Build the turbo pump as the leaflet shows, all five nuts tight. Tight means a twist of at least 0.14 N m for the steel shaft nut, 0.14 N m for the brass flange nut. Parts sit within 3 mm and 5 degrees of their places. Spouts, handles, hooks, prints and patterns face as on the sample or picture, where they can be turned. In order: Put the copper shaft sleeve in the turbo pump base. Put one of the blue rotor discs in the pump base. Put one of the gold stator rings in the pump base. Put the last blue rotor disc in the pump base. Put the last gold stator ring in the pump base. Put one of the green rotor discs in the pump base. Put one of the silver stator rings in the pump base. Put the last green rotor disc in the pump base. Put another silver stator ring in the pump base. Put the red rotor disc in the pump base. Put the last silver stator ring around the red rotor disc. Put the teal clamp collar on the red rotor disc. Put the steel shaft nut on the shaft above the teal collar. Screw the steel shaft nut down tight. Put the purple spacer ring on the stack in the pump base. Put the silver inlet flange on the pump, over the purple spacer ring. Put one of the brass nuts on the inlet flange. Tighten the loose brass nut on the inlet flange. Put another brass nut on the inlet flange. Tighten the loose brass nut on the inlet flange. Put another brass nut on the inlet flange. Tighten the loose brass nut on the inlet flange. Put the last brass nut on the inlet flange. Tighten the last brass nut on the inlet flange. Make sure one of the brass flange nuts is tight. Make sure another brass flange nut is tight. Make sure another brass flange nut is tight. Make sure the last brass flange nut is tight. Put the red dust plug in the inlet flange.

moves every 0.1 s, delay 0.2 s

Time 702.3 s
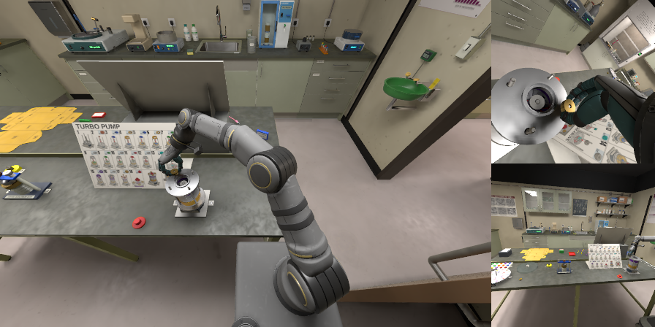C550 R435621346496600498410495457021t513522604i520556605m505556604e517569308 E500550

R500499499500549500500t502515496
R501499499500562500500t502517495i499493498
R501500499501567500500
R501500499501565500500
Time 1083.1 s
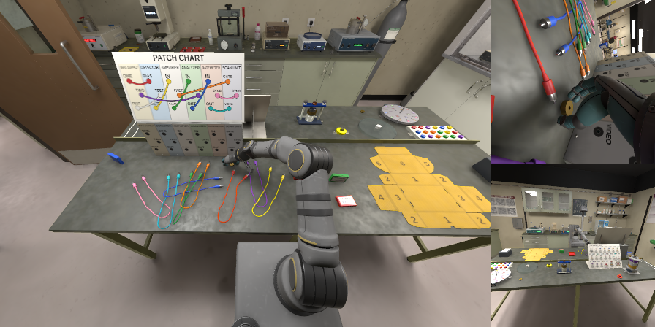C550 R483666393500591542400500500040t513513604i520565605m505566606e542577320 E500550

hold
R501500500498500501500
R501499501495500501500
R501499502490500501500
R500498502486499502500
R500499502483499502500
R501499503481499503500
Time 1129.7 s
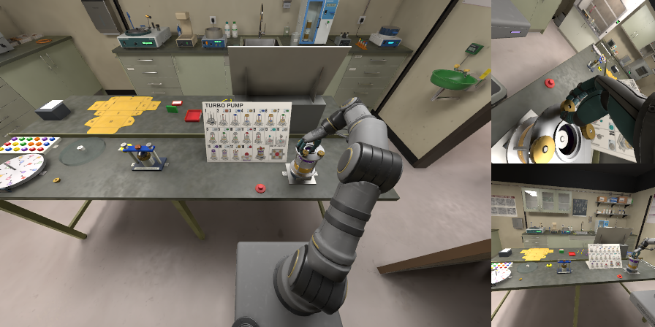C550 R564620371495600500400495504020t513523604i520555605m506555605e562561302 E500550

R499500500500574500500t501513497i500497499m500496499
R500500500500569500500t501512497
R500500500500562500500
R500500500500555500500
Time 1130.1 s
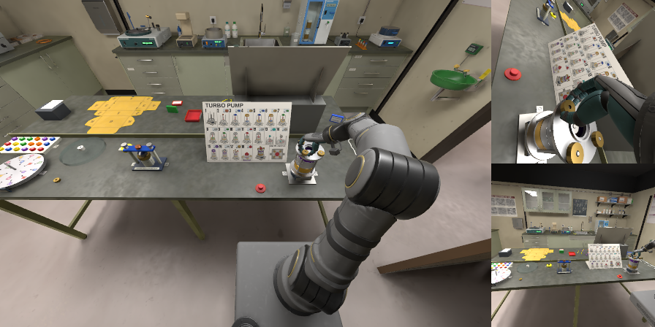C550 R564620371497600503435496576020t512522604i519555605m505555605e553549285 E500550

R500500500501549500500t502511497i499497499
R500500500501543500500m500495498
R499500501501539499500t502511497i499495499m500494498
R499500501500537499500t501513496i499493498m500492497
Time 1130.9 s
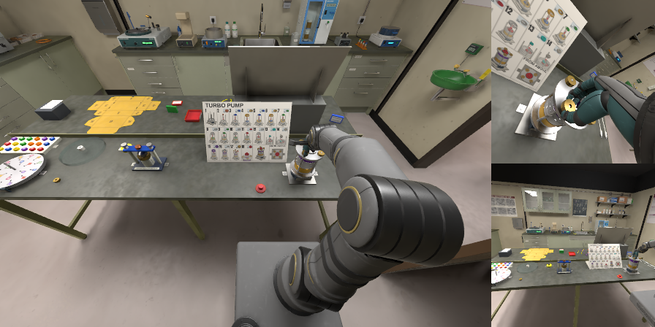C550 R564620371501600504539496592020t512524604i520556605m506557605e543545272 E500550

R501500502501564499500
R501500501500570499500
R501500501499573499500
R501500501499574499500
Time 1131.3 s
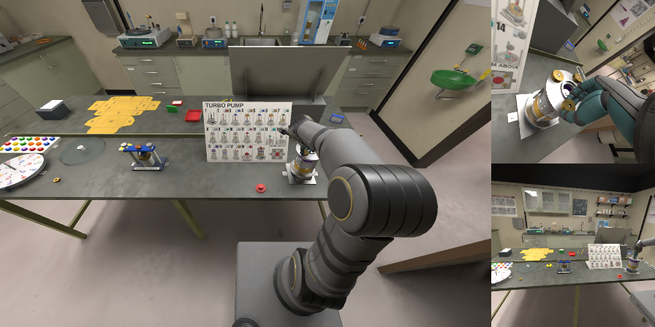C550 R564620371503600503584496554019t513524604i520556605m505557605e543546280 E500550

R501500500499574499500
R501500500499568499500
R501500499499559499500
R500500499499541499500
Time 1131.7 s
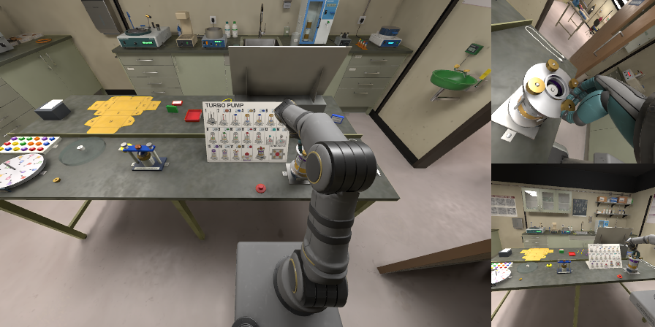C550 R564620371504600499596496473019t513524604i520556605m505556605e542555300 E500550

R500500499500523500500
hold
R500500499500502500500
hold
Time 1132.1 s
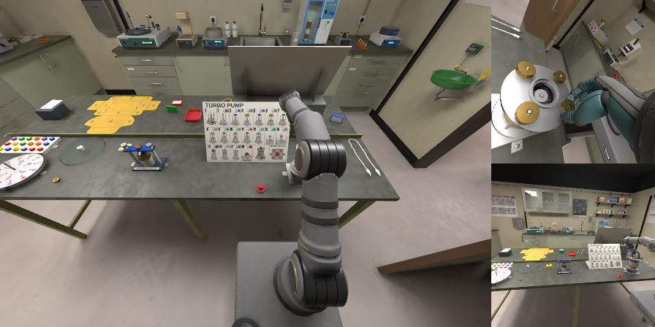C550 R564620371504600496568495427019t514524604i520556605m505556605e542566312 E500550

Rt500514496m500494498
Rt500509497i499496499m500496498
R500500499500498500500t500502500i500499500m500499500
R500499499500496500500t500499500i500501500m500501500
R500498499500494500500t500499500i500502500m500501500
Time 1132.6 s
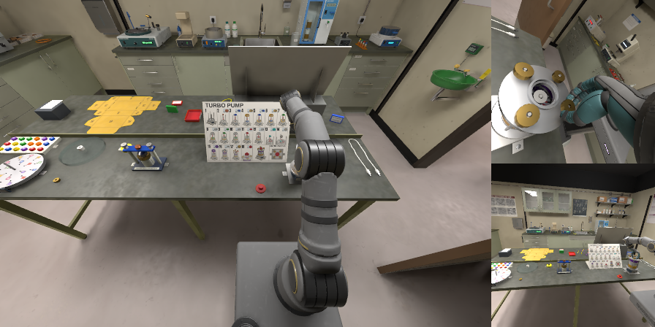C550 R564620371504600496566495425020t514523604i520556605m505556605e542566313 E500550

R500498500500488500500t500499500i500502500m500502500
R500497500500477500500t500498500i500503500m500503500
R500496499500462501500t499496500i500504500m500504500
R501497499500446500500i500501500
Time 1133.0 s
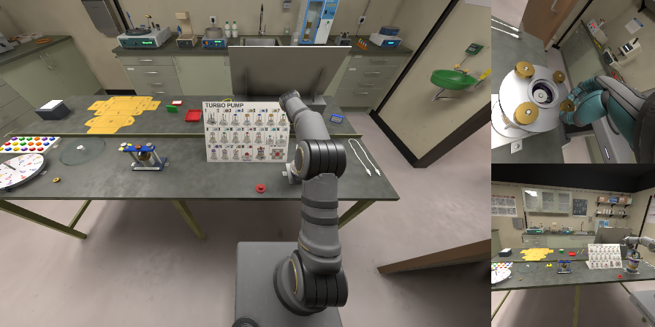C550 R564620371504600496570495429024t514521605i520558605m505557605e542565312 E500550

R501498499500435500500t499497500i500501500m500502500
R501499499500429500500i500501500
R500499499500427500500m500501500
R500500499500427500500
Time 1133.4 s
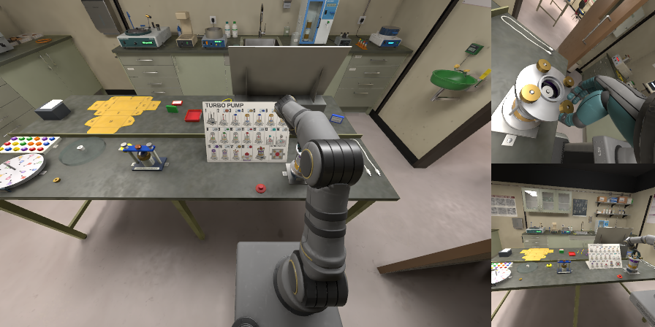C550 R564619371505600499596495474031t514518605i520560605m505561605e541555300 E500550

R500500499500429500500
R500500499500438500500i500501500
R500500500500446501500
R501500501501453501500
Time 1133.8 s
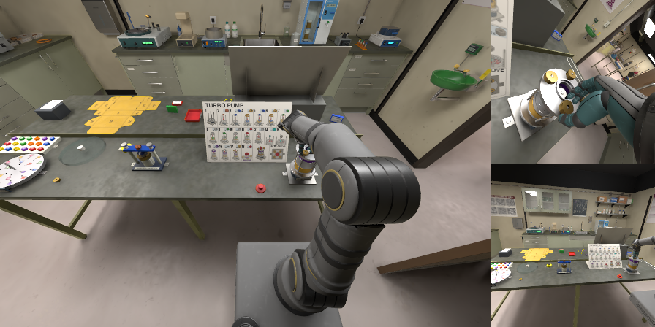C550 R564619371504600502584495554032t513517605i520562605m505562605e542546280 E500550

R501499501501457501500
R502499501501460500500
R502498501501461499500
R502499501500461499500
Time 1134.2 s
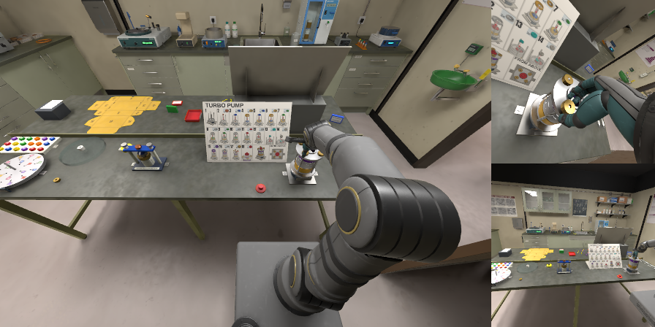C550 R564619371501600504541496591033t513517605i520562605m505562605e543544272 E500550

R501499502501456500500
R500499502501450501500
R500499502501442501500
R500499502501435501500
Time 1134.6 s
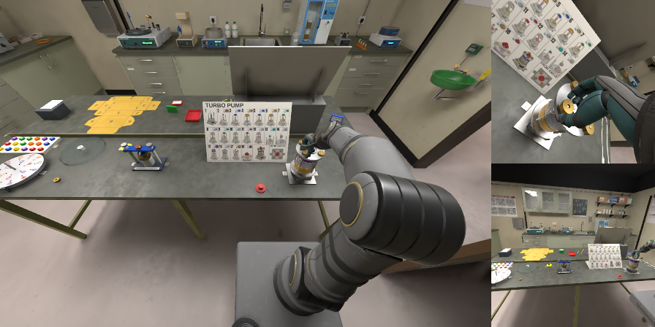C550 R564619370500600504497496600033t513517605i520562605m505562605e545545274 E500550

R500499502501430501500
R501500502501427501500
R501500501501426501500
R501501500500426500500
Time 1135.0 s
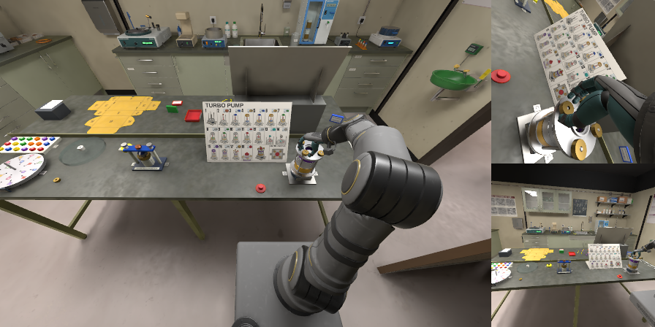C550 R564619371497600503434496575033t513517605i520562605m505562605e552549286 E500550

R501501499500430500500
R501502500499438500500
R501503500499453501500
R500502500499472500500
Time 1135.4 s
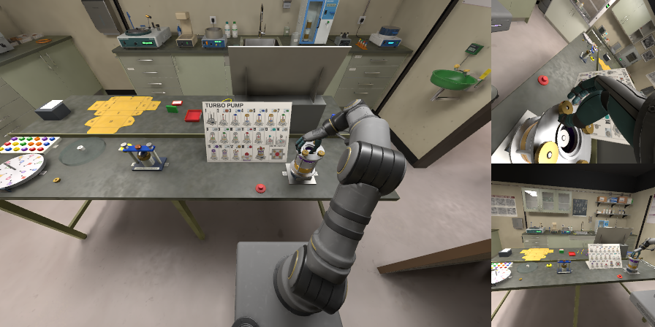C550 R564619371496600501400496501033t513517605i520562605m505562605e561561303 E500550

R500501499500488500500
hold
Rt499499500
hold
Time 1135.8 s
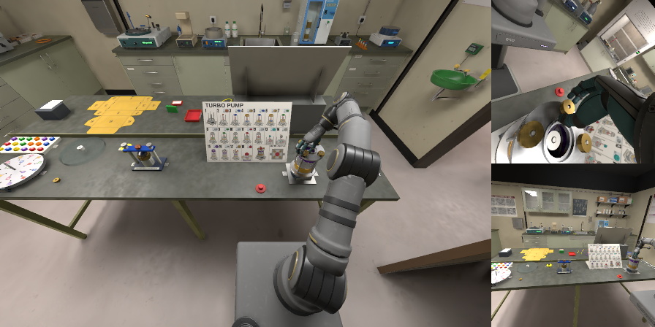C550 R564620371496600498409495460033t513517605i520562605m505562605e562571312 E500550

Rt499502500i500499500m500498500
Rt500505500i500496500m500496500
Rm500496500
Rt500505500i500496500m500496500
Ri500496500m500497500
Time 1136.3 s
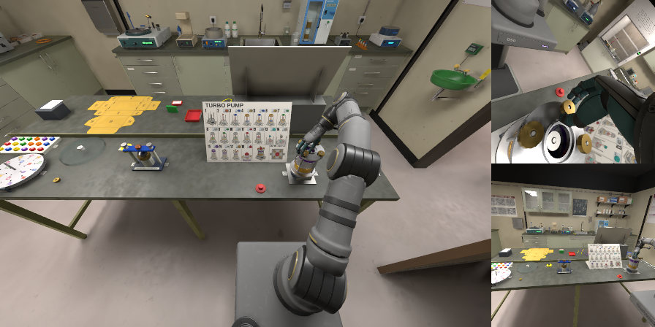C550 R564620371496600498409495460028t513519605i520560605m505559605e562570312 E500550

Rt500501499i500501500m501500500
Rt501507498i500499500m500498499
Rt501513496i499496499m500495498
Rt501515496i499494499m500494498
R499499500500501500500t501515496m500494498
R499499500500502500500t501515496m500494498
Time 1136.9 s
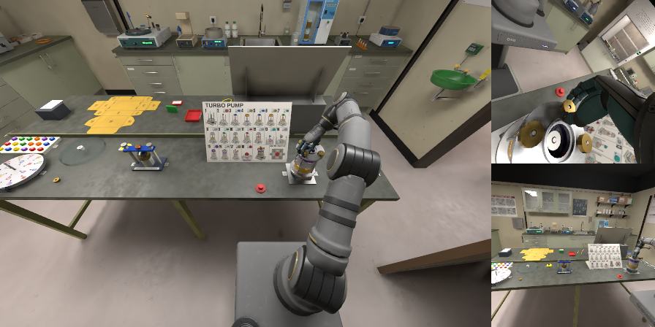C550 R564620371496600498409495460021t513523604i520557605m505557605e562570312 E500550

R499499500500504500500t501517495i499493498m500492497
R499499500500508500500
R499499500500519500500m499493498
R499499499500533500500
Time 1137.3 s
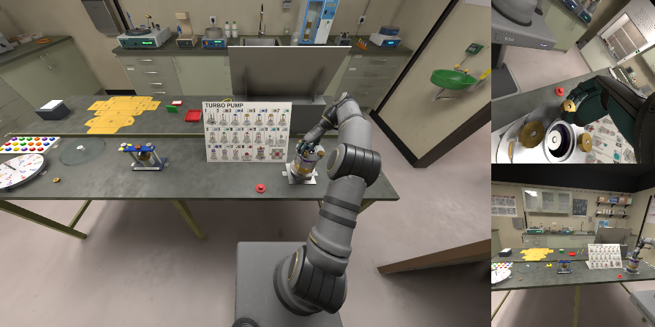C550 R564620371496600498408495462020t513523604i520556605m506556604e562570312 E500550

R499499499500550500500
R499499499500562500500
R499499500500570500500
R499499500500573500500
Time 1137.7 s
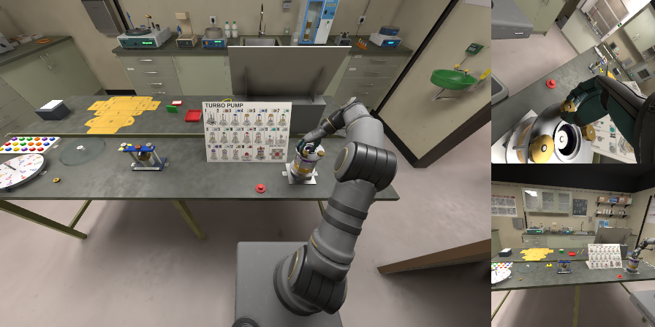C550 R564620371495600500400495500020t512523604i519556605m505555604e562563305 E500550

R499499500501574500500
R499500500501573500500
R499500500501567500500
R500500500500560500500
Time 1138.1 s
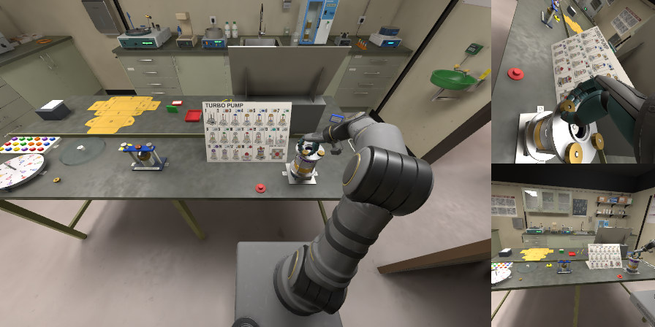C550 R564620371497600503432496573020t512523604i519556605m504555604e554550289 E500550

R500500500500553500500
R500500500500547500500
R500500500501541500500
R499500501501538500500
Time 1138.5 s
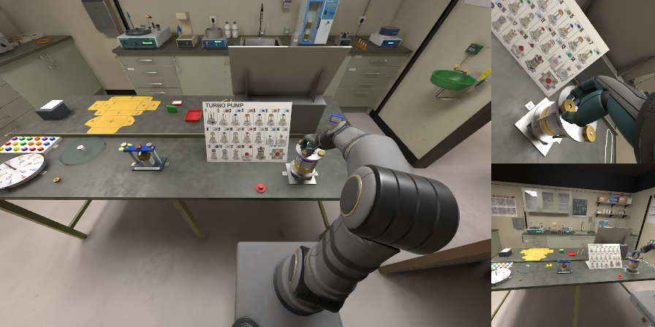C550 R564620371500600504493496600019t511524604i519556605m504556605e546545275 E500550

R499500501501536500500t503515495
R499500501500540499500
R500500501500544499500
R500499502500550499500
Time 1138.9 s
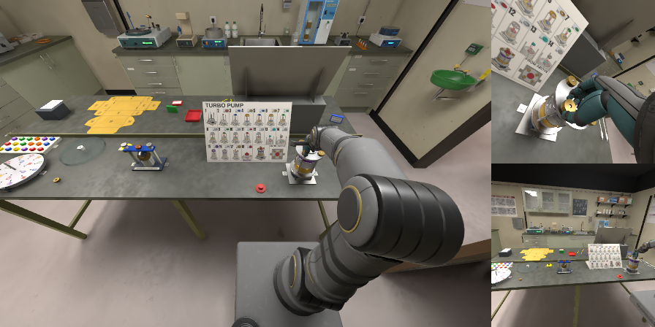C550 R564620371501600504536496593019t511525604i520557605m504556605e543545272 E500550

R501499502500557499500
R501499502500565498500
R501499501500571498500
R501500501500574498500
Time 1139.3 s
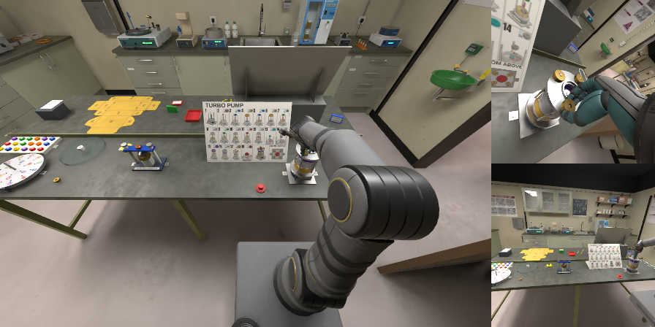C550 R564620371502600502581497559019t512525604i520557605m504556605e543545278 E500550

R501500501500574499500
R501500501500573499500
R501500500499566499500
R501500500499557500500
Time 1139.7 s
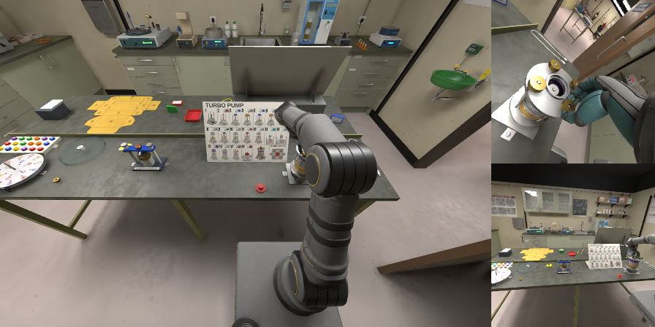C550 R564620371504600500598496480019t512524604i520557605m504556605e541552296 E500550

R501500499499538500500
hold
hold
hold
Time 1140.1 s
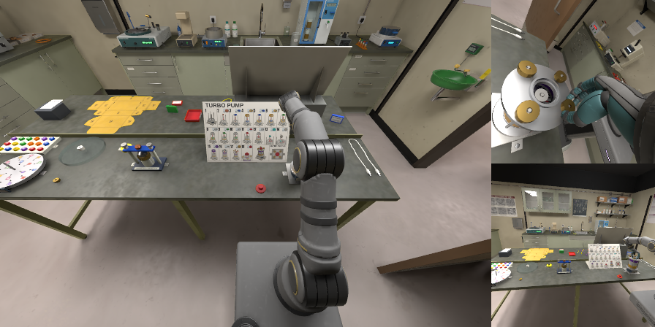C550 R564620371503600496569495428019t512524604i520557605m504556605e541565311 E500550

hold
Rt501509498i500496499m500496499
R501499499500498500500t500501500i500499500m500499500
R501498499500495500500t500499500i500501500m500501500
R500497500500490500500t500499500i500502500m500502500
R500497500500478500500t500499500i500503500m500503500e501484485
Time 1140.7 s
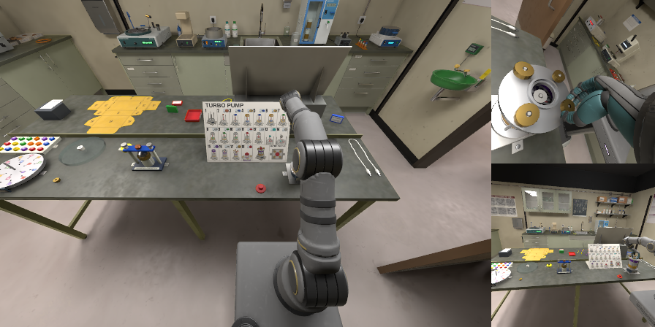C550 R564620371504600496567495426021t513523604i520557605m504555605e541566312 E500550

R500497500500465500500t500498500i500503500m500503500
R501497499500449501500t500497500i500504500m500504500
R501498499500437501500i500501500
R500498499500430500500t500497500
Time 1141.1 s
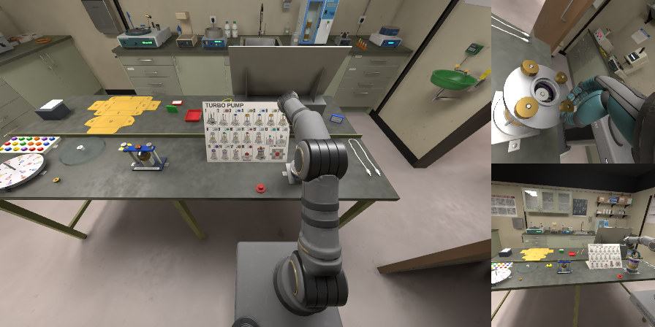C550 R564620371504600497580495441026t513521604i520560605m504558605e541562308 E500550

R500499499500427500500i500500501m501501500
R500500499500427500500t500498500i500501500m501501500
R500500499500428500500i500501500
R500500499501436500500
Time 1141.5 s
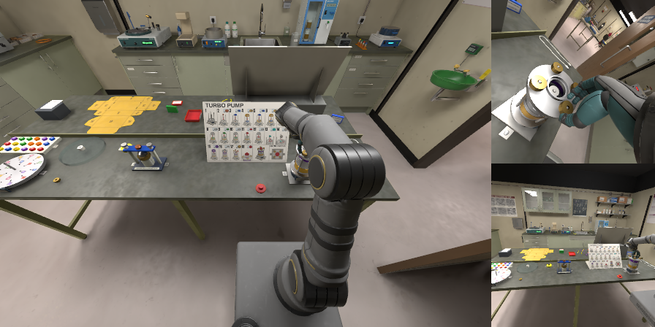C550 R564619371505600500599495511031t513518604i520561605m505561605e542550291 E500550

R500500500501445500500
R500500500501452501500
R501500501500456501500
R502499501500460500500
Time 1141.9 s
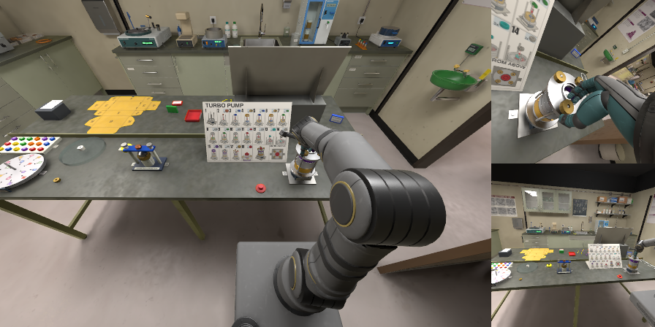C550 R564619371503600503564495576033t513517604i520562605m505562605e543545275 E500550

R502498502501462499500
R502499501501463500500
R501499501501458500500
R501499502501452501500
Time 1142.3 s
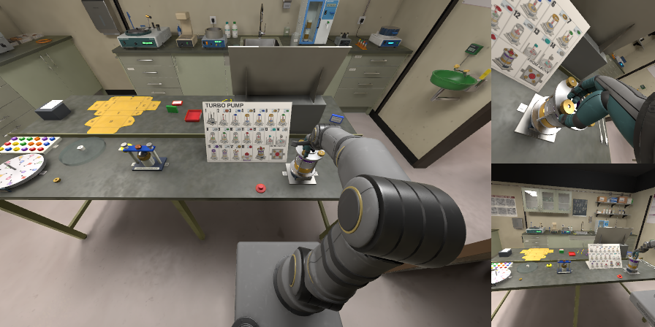C550 R564619371501600504523496597033t513517604i520562605m505562605e544544272 E500550

R500499502501445500500
R500499503501437501500
R500499502501431500500
R501500502501428501500
